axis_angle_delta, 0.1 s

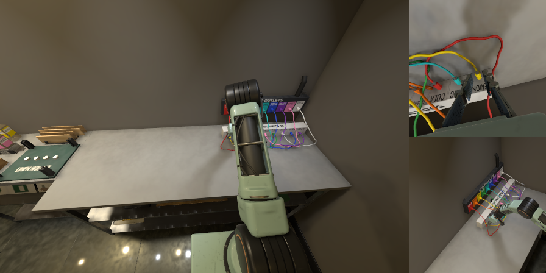R 704 -111 67, 49 -1 -87, 1 100 0, 29. Base. Head -4 44. Camera 2 129 756, 72 -5 -69, -7 -100 0

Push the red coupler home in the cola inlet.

position: -2.4 -0.2 3.6; rotation: 0.62 0.77 0.16 0.1
base: 0.0 0.0 0.0
head: 0.2 0.1
